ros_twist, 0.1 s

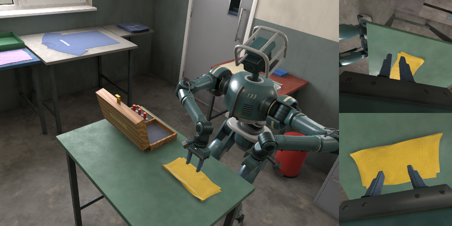R 518 72 84, 15 0 -99, 0 -100 0, 57. L 424 289 152, 0 -20 -98, 100 1 0, 20. Base. Camera 1329 676 988, -60 -60 -53, -74 66 10

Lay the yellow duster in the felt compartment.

right_twist: {linear: {x: -0.024, y: 0.000, z: -0.142}, angular: {x: 0.00, y: -0.01, z: -0.09}}
right_gripper: {position: 0.057}
left_twist: {linear: {x: 0.000, y: 0.000, z: 0.000}, angular: {x: 0.00, y: 0.00, z: 0.00}}
left_gripper: {position: 0.020}
cmd_vel: {linear: {x: 0.000, y: 0.000}, angular: {z: 0.00}}
